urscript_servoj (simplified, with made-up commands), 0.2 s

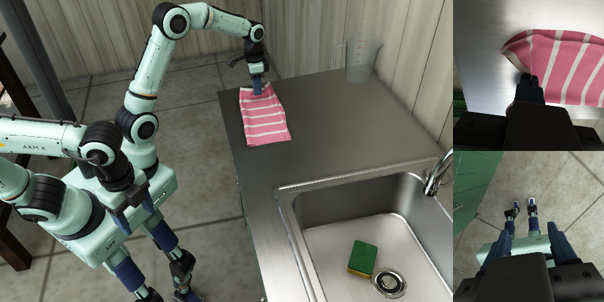R joints -31 0 0 111 -20 76 36, 275 -99 1092, 0 0 -100, 0 -100 0, 59. L joints 79 11 11 91 0 61 -29, 137 601 959, 7 -8 -99, 65 -75 10, 3. Torso joints 329. Camera 792 -337 1733, -50 54 -68, 80 59 -12
right: servoj([-0.5462, 0.0055, -0.0029, 1.9398, -0.3547, 1.3190, 0.6359])
right: rq_move(95)
left: servoj([1.3719, 0.1912, 0.1930, 1.5804, 0.0086, 1.0644, -0.5049])
left: rq_move(247)
set_torso([0.329])

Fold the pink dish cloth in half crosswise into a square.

right: servoj([-0.5457, 0.0050, -0.0033, 1.9401, -0.3545, 1.3187, 0.6348])
left: servoj([1.3428, 0.1463, 0.1963, 1.5939, -0.0302, 1.0785, -0.4519])
left: rq_move(248)
